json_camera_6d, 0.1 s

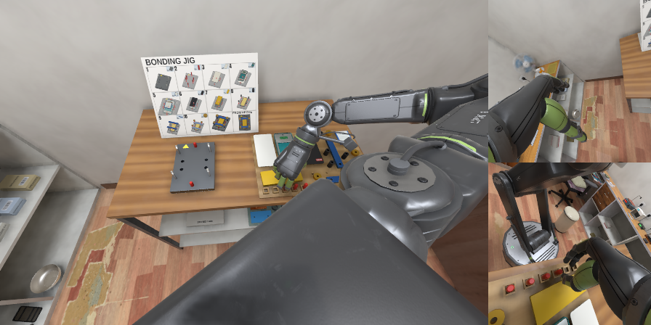R 142 61 571, 1 55 83, -62 66 -43, 21, tips 15 29 124, 24 65 125, 6 65 125, -10 40 66, -22 39 60. L -523 44 94, 0 56 83, 60 67 -45, 96, tips 15 12 123, 21 -106 124, 4 -106 125, -13 -107 122, -28 -104 102. Base. Head -37 56. Camera 581, 0 -56 -83
{"right": {"position": [0.142, 0.061, 0.571], "rotation": [0.787, 0.512, -0.345, -0.617, 0.657, -0.433], "gripper": 0.021, "thumb": [0.015, 0.029, 0.124], "index": [0.024, 0.065, 0.125], "middle": [0.006, 0.065, 0.125], "ring": [-0.010, 0.040, 0.066], "little": [-0.022, 0.039, 0.060]}, "left": {"position": [-0.523, 0.044, 0.094], "rotation": [0.803, -0.495, 0.331, 0.596, 0.667, -0.448], "gripper": 0.096, "thumb": [0.015, 0.012, 0.123], "index": [0.021, -0.106, 0.124], "middle": [0.004, -0.106, 0.125], "ring": [-0.013, -0.107, 0.122], "little": [-0.028, -0.104, 0.102]}, "base": [0.000, 0.000, 0.000], "head": [-0.638, 0.981]}

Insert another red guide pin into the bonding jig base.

{"right": {"position": [0.146, 0.064, 0.579], "rotation": [0.787, 0.510, -0.347, -0.616, 0.659, -0.431], "gripper": 0.021, "thumb": [0.015, 0.029, 0.124], "index": [0.024, 0.065, 0.125], "middle": [0.006, 0.065, 0.125], "ring": [-0.010, 0.040, 0.066], "little": [-0.021, 0.039, 0.060]}, "left": {"position": [-0.523, 0.044, 0.094], "rotation": [0.803, -0.495, 0.331, 0.596, 0.666, -0.449], "gripper": 0.096, "thumb": [0.015, 0.012, 0.123], "index": [0.021, -0.106, 0.124], "middle": [0.004, -0.106, 0.125], "ring": [-0.013, -0.107, 0.122], "little": [-0.028, -0.104, 0.102]}, "base": [0.000, 0.000, 0.000], "head": [-0.637, 0.981]}
